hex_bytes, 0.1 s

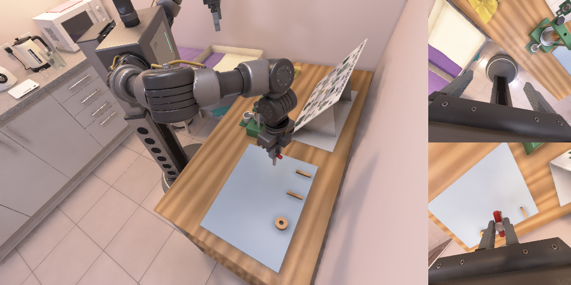R 90 574 408, 0 100 -1, 78 0 62, 19. L -51 353 972, 0 100 0, -7 0 -100, 110. Camera 766, -15 76 64, 98 19 0

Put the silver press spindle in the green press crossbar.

88F8B57B67F8805666EBA800800800800800800000
